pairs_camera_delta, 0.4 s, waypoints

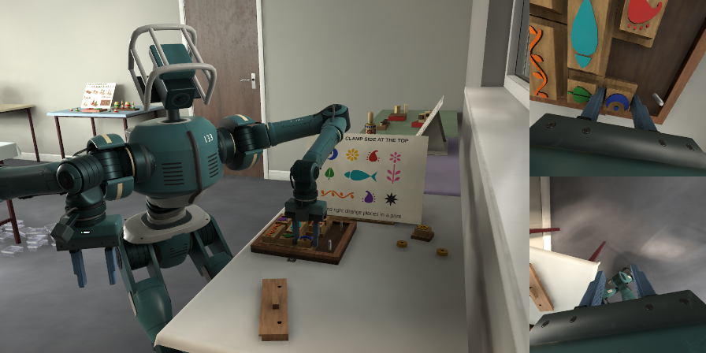R -321 195 836, 4 96 29, -99 7 -10, 46. L 119 185 1257, 4 96 29, 93 7 -37, 46. Base. Camera 580, -4 -96 -29

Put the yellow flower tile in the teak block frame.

R: position x=+0 y=+0 z=+0 | L: position x=+0 y=-8 z=-2 rotation rx=+0.0 ry=+0.0 rz=+0.1 | base forward=+0 left=+0 turn_left=+0.0
